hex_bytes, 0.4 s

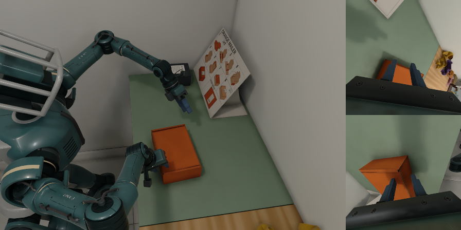R -43 913 618, 33 88 34, -90 40 -17, 40. L 66 842 869, 51 80 -31, 40 -54 -74, 36. Base. Camera 991, 0 71 70, 100 -1 0

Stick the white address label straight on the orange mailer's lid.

78472C63B800800800A2188190A661800800800ABC800800800
